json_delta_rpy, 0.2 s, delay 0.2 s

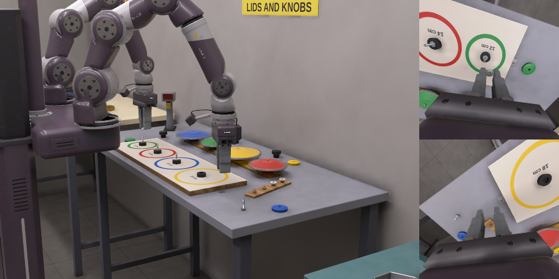R 332 -406 85, 0 1 -100, 36 93 1, 24. L 379 202 85, 0 0 -100, -6 100 0, 18. Base. Camera -447 -1621 512, 50 83 -24, 86 -52 -1

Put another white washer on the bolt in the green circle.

{"right": {"position": {"x": -2.4, "y": -42.1, "z": -8.0}}, "left": {"position": {"x": -5.8, "y": -6.5, "z": -2.9}, "grip": 0.14}}
